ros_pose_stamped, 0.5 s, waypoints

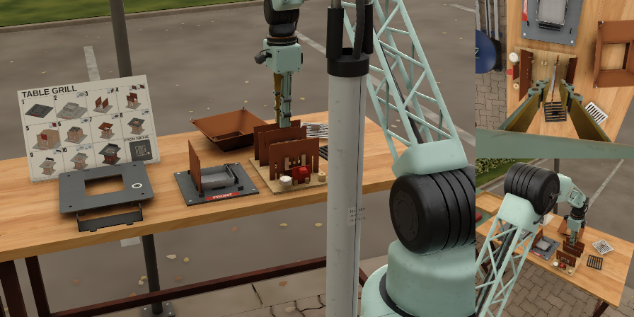R 912 -20 159, 2 0 -100, 100 0 2, 28. Camera -765 568 852, 88 -23 -42, -27 -96 -5
pose: {position: {x: 0.9120, y: -0.0199, z: 0.1592}, orientation: {x: 0.709, y: 0.706, z: 0.006, w: 0.006}}
gripper: {position: 0.0280}

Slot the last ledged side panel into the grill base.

pose: {position: {x: 0.9134, y: -0.0193, z: 0.1148}, orientation: {x: 0.709, y: 0.705, z: 0.011, w: 0.010}}
